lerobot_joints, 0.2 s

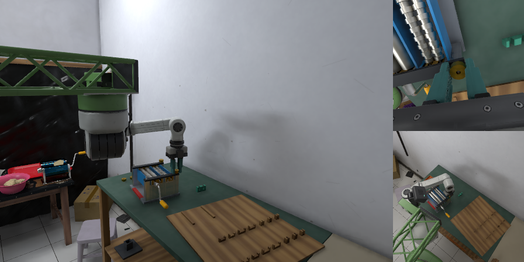R joints -70 82 85 107 -83 -97 72, 738 115 133, 0 0 -100, 95 -31 0, 25. Torso joints 353. Base. Camera -2 -701 569, 72 67 -21, 69 -73 4
{"j1.pos": -69.9, "j2.pos": 81.6, "j3.pos": 85.4, "j4.pos": 107.4, "j5.pos": -83.1, "j6.pos": -96.8, "j7.pos": 71.5, "grip.pos": 26, "t1.pos": 352.5, "forward.pos": 0.0, "left.pos": 0.0, "turn_left.pos": 0.0}

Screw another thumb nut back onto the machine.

{"j1.pos": -70.0, "j2.pos": 82.1, "j3.pos": 85.7, "j4.pos": 107.2, "j5.pos": -83.5, "j6.pos": -96.3, "j7.pos": 99.3, "grip.pos": 0, "t1.pos": 352.8, "forward.pos": 0.0, "left.pos": 0.0, "turn_left.pos": 0.0}
